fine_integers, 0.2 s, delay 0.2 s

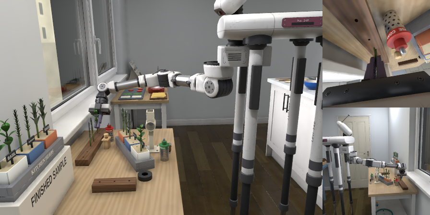R 865 -58 98, 0 65 -76, -100 -1 0, 4. Base. Camera 319 1207 539, 15 -96 -25, -99 -15 -3
86514,-5785,9817,-18237,18050,6626,434,0,0,0

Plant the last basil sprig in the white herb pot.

80593,-591,13988,-22543,13989,8255,599,1,0,0
